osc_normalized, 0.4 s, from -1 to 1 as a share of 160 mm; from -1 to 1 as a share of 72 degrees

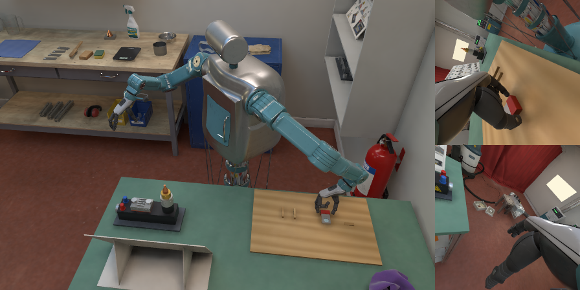R 472 -315 223, 0 0 -100, 100 0 0, 96, tips 15 -12 123, 21 106 124, 4 106 125. L -103 534 30, 23 28 -93, -76 64 0, 32, tips 15 -14 124, 15 -79 125, 6 -43 74. Base. Camera 850 1172 1283, -41 -66 -64, -84 54 -1

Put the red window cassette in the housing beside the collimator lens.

[0.000, 0.000, 0.000, 0.000, 0.000, 0.000, -1.00, 0.000, 0.000, 0.000, 0.000, 0.000, 0.000, 0.000, 0.000, 0.000, 0.001, 0.000, -0.011, 0.000, 0.000, 0.000, 0.49, -0.001, -0.031, 0.000, 0.000, 0.028, 0.000, 0.000, 0.000, 0.000, 0.000, 0.000, 0.000]
